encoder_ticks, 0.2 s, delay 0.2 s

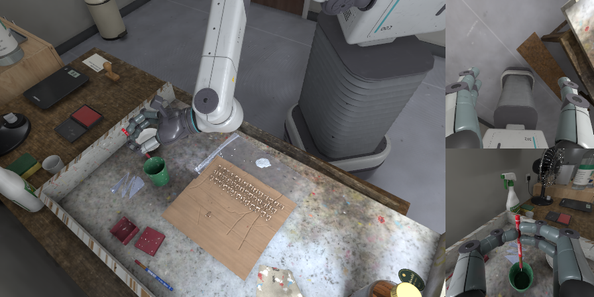R joints -2 132 -23 85 -120 70 29, 457 -868 947, -15 -95 -27, -99 16 0, 1, tips 0 -11 129, 12 7 130, -12 7 131. L joints 119 15 -71 77 -85 113 -25, 565 -7 1028, 0 0 -100, 0 -100 0, 126, tips 0 75 145, 12 -74 147, -12 -74 147. Torso joints 109. Camera 891 -674 1428, -59 3 -80, 14 99 -7
2031,3553,1787,3010,685,2845,2375,1,0,-11,129,12,7,130,-12,7,131,3397,2219,1243,2926,1079,3336,1761,126,0,75,145,12,-74,147,-12,-74,147,109

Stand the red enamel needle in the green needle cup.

1966,3523,1818,2993,661,2846,2416,0,0,-7,127,12,4,128,-12,5,129,3397,2218,1243,2926,1079,3337,1761,126,0,75,145,12,-74,147,-12,-74,147,109
